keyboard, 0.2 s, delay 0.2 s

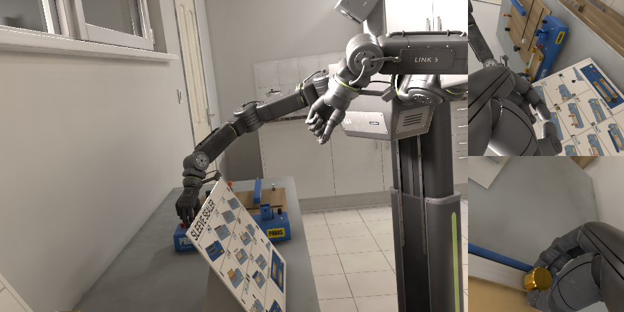R -187 451 1345, 0 100 2, -38 2 -93, 18, tips 12 24 105, 20 55 106, 5 53 105, -8 34 55, -18 33 49. L 162 167 919, -53 82 -22, 9 -21 -97, 0, tips 15 -31 91, 16 -48 92, 6 -37 62, -8 -34 56, -18 -33 50. Base. Camera 535, -2 18 98, 99 13 0

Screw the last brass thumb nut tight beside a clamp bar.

R> e18 x16 thumb 1 1 0 index 0 -1 -1 middle -1 -2 -1 ring 0 0 -2 little 1 0 -1 L> a1
